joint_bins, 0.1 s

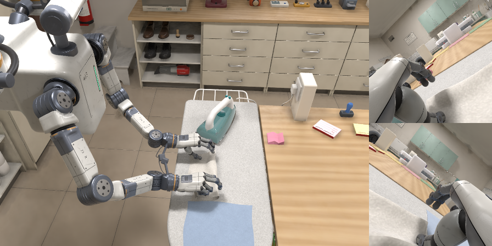R joints 30 33 -81 78 -61 -51 123, 520 -118 916, 68 5 -74, 73 6 68, 53, tips 15 14 124, 24 82 125, 6 83 125, -10 40 66, -21 39 60. L joints 4 10 -44 79 -77 -46 100, 490 65 917, 66 5 -75, -74 -9 -66, 54, tips 15 -13 125, 24 -82 126, 6 -82 125, -10 -40 66, -21 -39 59. Torso joints 743. Camera 507 -838 1875, -9 75 -66, 100 10 -2

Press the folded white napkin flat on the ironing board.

128 128 128 127 128 128 128 163 128 127 128 128 128 128 128 128 128 128 128 128 128 128 128 128 128 128 128 128 128 128 151 128 128 128 128 128 128 128 128 128 128 128 128 128 128 128 128
